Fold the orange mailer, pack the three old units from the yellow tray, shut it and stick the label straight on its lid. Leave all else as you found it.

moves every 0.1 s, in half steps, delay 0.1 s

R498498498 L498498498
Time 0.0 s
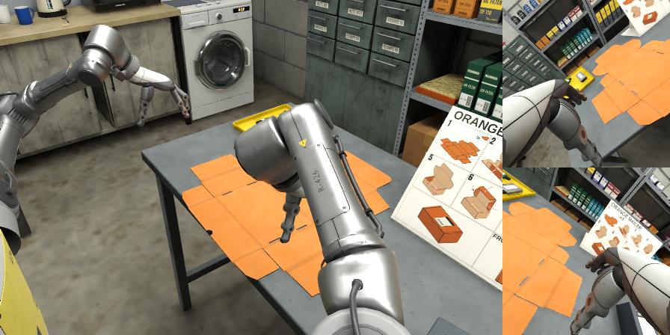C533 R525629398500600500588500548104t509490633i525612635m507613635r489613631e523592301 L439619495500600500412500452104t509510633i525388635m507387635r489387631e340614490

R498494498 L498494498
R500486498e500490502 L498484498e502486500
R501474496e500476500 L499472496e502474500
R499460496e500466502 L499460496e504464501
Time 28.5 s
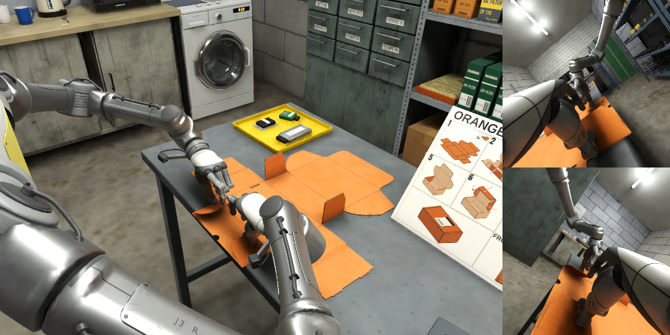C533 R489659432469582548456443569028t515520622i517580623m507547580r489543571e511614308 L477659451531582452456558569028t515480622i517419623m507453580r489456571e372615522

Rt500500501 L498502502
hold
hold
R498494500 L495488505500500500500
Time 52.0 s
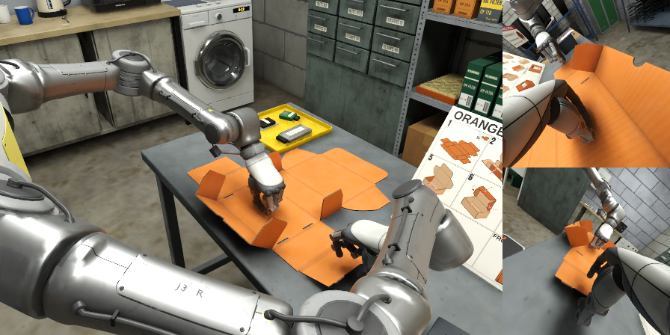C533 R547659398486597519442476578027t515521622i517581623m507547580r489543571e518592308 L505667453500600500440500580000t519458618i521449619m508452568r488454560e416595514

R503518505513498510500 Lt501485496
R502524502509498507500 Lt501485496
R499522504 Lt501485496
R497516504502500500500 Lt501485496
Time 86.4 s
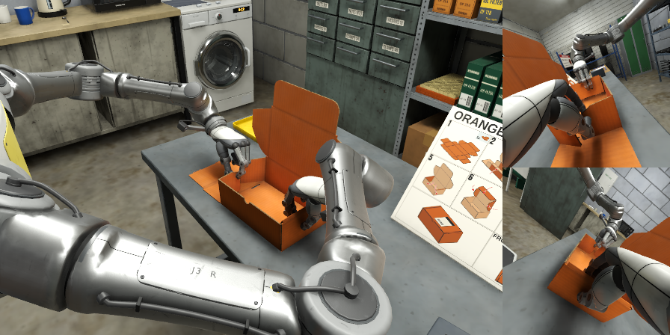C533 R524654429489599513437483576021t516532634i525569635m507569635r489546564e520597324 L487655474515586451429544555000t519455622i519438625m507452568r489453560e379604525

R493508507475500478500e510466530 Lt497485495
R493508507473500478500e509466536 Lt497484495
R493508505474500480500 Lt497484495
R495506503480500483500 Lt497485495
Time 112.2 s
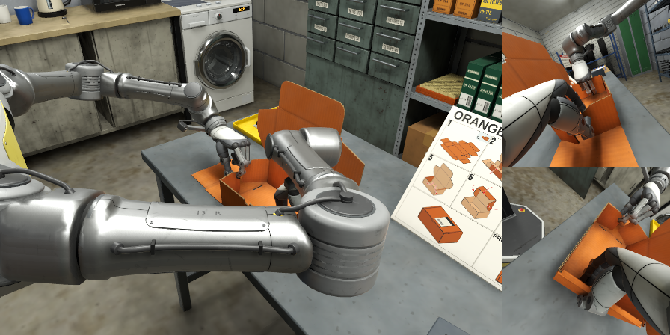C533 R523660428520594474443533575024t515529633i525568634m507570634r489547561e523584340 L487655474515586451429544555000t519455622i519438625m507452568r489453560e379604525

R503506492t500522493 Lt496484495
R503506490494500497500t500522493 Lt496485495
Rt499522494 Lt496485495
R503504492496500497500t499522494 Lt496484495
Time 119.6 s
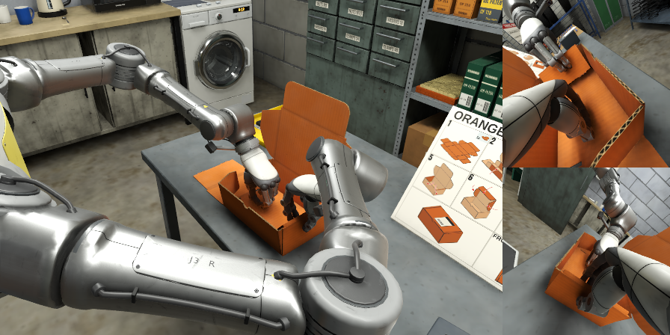C533 R523651426490599513440483579026t515526633i525567634m507568633r489547560e521591321 L502667459501600500436500577000t519457619i521446620m507452569r489455561e412591517

Rt501508499 Lt500493499
Lt500493499
Rt500502500i501504501m500503502r501496511 Lt500493499
Rt500499501m500500503 Lt500493499
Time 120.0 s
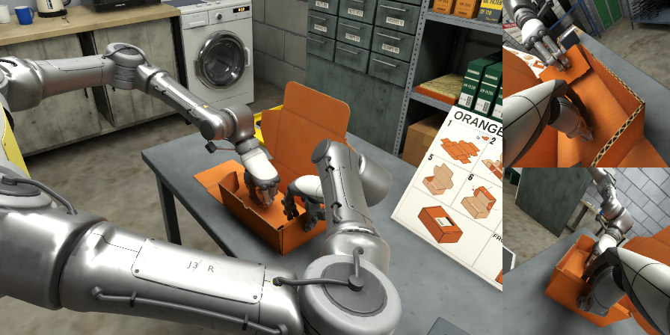C533 R523651426488598515441481578026t515526633i525568634m507569633r489547561e521593320 L502667459501600500436500577000t519457619i521446620m507452568r489453560e412591517

R498506502i501504501m500499502 Lt500493499
R500506500500500500500t500502500m500501500 Lt500493499
Rt501508499i500498500m500500499r500501499 Lt500493499
R500504498500500502500t501512498i499495499m500498499r500500497 Lt500493499
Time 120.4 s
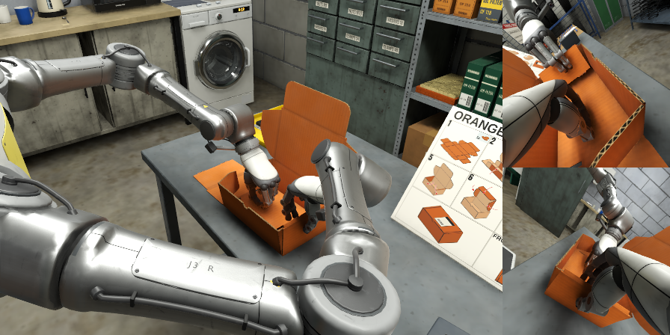C533 R523652426488598516441480578031t514524634i526572635m507570635r490543571e521593320 L502667459501600500436500577000t519457619i521446620m507452568r489453560e412591517

R500506498502500502500t501513498i499495499m500495499r500500497 Lt500493499
R500506498t501511498r500500497 Lt500493499
R500506498t501512498i499495499m499494498r500500497 Lt500493499
Rt500511498i499494499m499493498r500500497 Lt500493499
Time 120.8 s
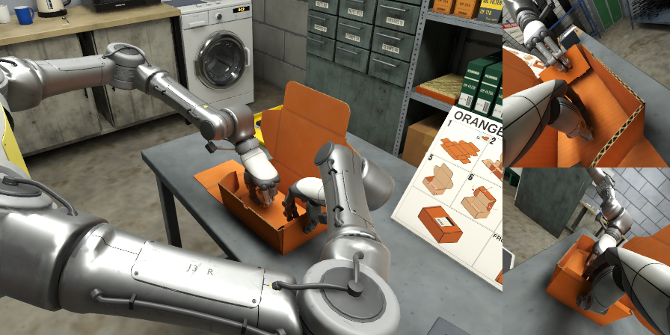C533 R524652426487598517441479578026t515528634i525571635m507571635r490543567e520594319 L502667459501600500436500577000t519457619i521446620m507452568r489453560e412591517

R500508498500500502500t500510498r500500497 Lt500493499
Rt500510497m500493497r500501497 Lt500493499
R500508498500500500500t500509497r500501497 Lt500493499
R500508498500500500500t500509498 Lt500493499
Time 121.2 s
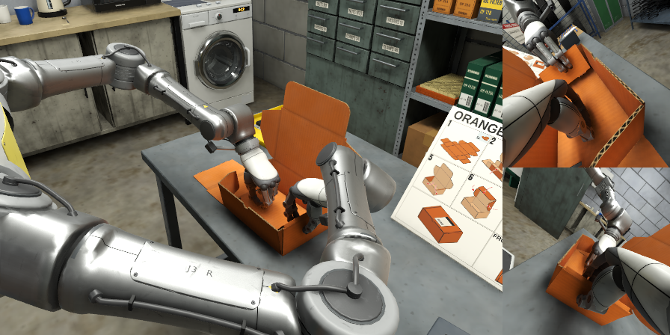C533 R524652425486598517441478578025t515529634i525571635m507571635r490544564e520594319 L502667459501600500436500577000t519457619i521446620m507452568r489453560e412591517

Rt500509498r499501498 Lt500493499
Rt499509498 Lt500493499
Rt499508498r500502499 Lt500493499
Rt499508498 Lt500493499
Rt499508498 Lt500493499
Rt499508498 L491522505t500493499
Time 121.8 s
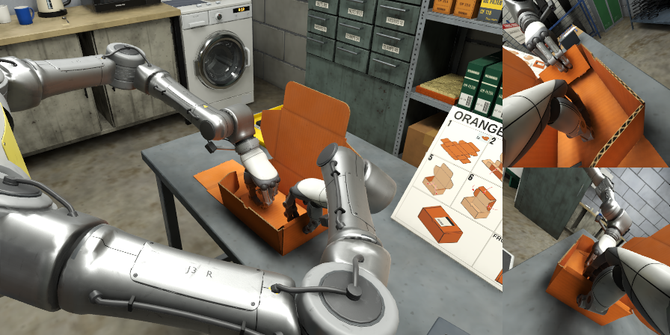C533 R524652425486597518441477578025t515529633i525571636m507571635r489547560e520594319 L502667459501600500436500577000t519457619i521446620m507452568r489453560e412591517

Rt499508498 L492506503500494500500t500493499
Rt499508498 L492482503500486500500t500493499e495486505
Rt499508498m499492497 L494446501498478500500t500493499
Rt499508498 L498414500498472500500t500492498i501507497
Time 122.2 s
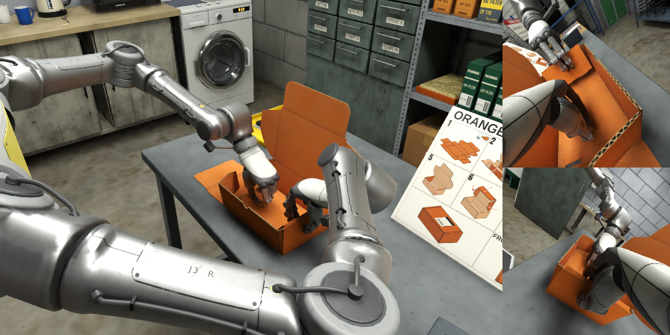C533 R524652425486597518441477577025t515529633i525571636m507571635r489547560e520594319 L501662459500600500430500571000t519457621i521446621m507452568r489453560e410588519

Rt498508498 L497412504500468500500t500492497
Rt498508498i500494498 L495438503500472500500t500491497i501509496
Rt498508498 L496470501t500491497
Rt498508499 L498494502500496500500t501491497
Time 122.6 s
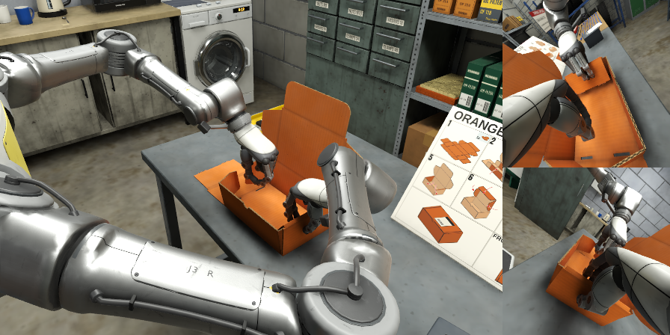C533 R524652425486597518441477578025t515529633i526571635m506571635r489547560e520594319 L501649460500600500418500557000t519457621i520446622m507452567r489453560e407583521

Rt498508499 Lt501490496i502509495
Rt498509499 Lt500494498i501506497m500499498r500499498
R498500500500500500500t498509498 L498500500t500500499i500501500m500499499
Rt498509498 Lt500501500i499500500m500500502r500501501
Rt498509498m500493498 Lm500501505r500502504
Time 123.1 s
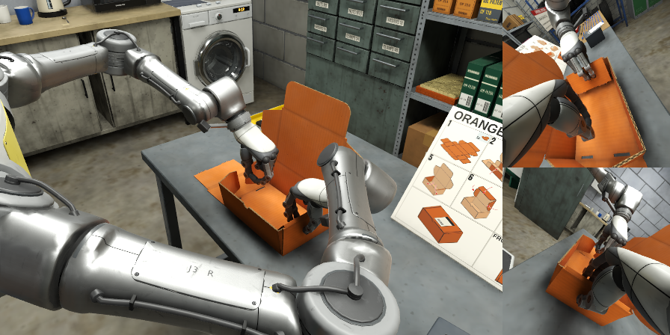C533 R524652425486597518441477577025t515529634i526571635m506570635r489547560e520594319 L501649460500600500418500557000t518457622i520445623m507451566r489452559e407583521

Rt498509498 Lt500499500m500501505r500502505
Rt498509498 Lm500501504
Rt497509498 Lt501497499i501502499r500501502
Rt497509498 L498496502500498500500t501493497i501506496
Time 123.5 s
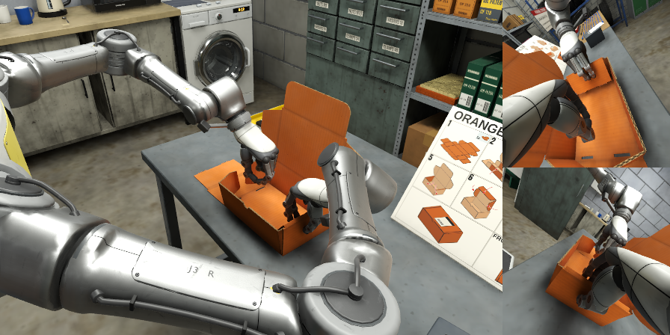C533 R524652425486597518441477577025t515529634i526570635m507570635r489547560e520594319 L501649460500600500418500557000t518458622i520444623m507453572r489455564e407583521

Rt497509498 L498490500500494500500t502490496i502509494m500499499r500499499
Rt497509498 L494480503500482500500t501497499i501503498m500500497r500499497
Rt497509498 L489470507500470498500t500500501i500500501m500499497
Rt497509498 L486464510500464498500t500501500m500500499r499500500
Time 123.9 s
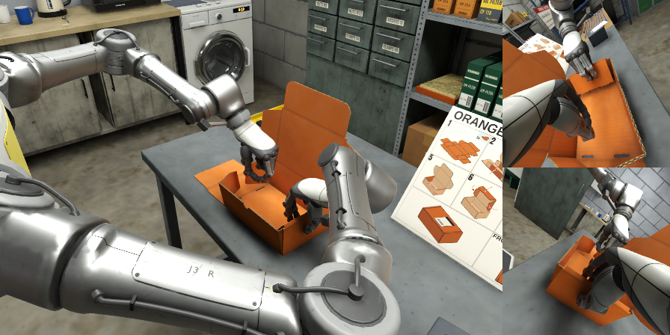C533 R524652425486597518441477577025t515529634i526570635m507570635r489547560e520594319 L501646460500600500414500552000t519457621i521445622m507452571r489454563e406582521

Rt497509498i499495499 L486464512500462500500m500500502r500501502
Rt497509498 L486470512500462500500i500501499m500500503
Rt497509498 L486478512500462500500t501496499i501504498m500500503r500501502
Rt497509498 L486486514500462500500t502492497i502508495m500500501r500500501
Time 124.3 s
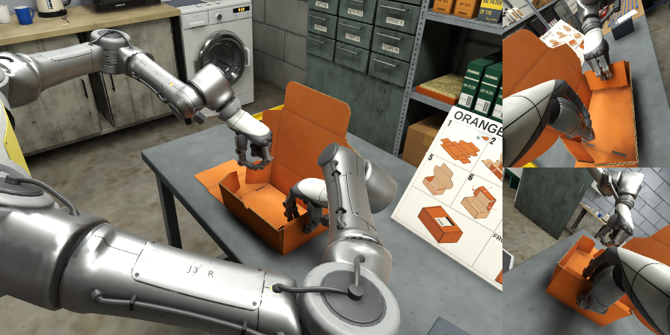C533 R524652425486597518441477577025t515529634i526570635m507570635r489547560e520594319 L498638463500600500403500523000t518458621i520444623m507452572r489455564e402583523

Rt497509498 L486494514500462500500t502490497i502509495m500500498r500499498
Rt497509498 L488498514500462500500t501497499i500502498m500500497
Rt497509498 L488498514500464500500t500501500i498499500m500500497r500499497
Rt497509498 L488498514500464500500t500501500m500499500r500499500e513504494
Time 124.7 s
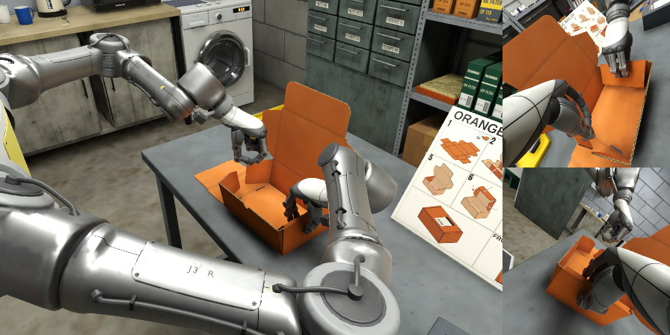C533 R524652425486597518441477577025t515529634i526570635m507570635r489547560e520594319 L496637466500600500400500494000t519457621i522445622m507452570r489455562e401586523

Rt496509498 L486500514500462500500m500500502r500500502
Rt496509498 L486500516500462500500t500499500i500501500m500500503r500501503
Rt496509498 L488498516502462500500t501494498i501506497
Rt496509498 L488498514502462500500t502490496i502510494m500500499r500500499
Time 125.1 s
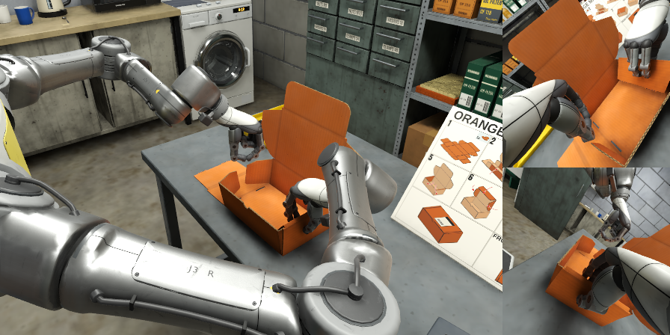C533 R524652425486597518441477577025t515529634i526570635m507570635r489547560e520594319 L494637469501600499405500470000t518458621i520444623m507452572r489455564e402587523

Rt496509498 L488498514500464500500t501494498i501506497m500500497r500499497
Rt496509498 L488500513500470502500t500501500i498499500
Rt496509498 L491500509502478502500m500500499r500500499
Rt496509498 L495500505502488500500t500501500m500500502r500501501
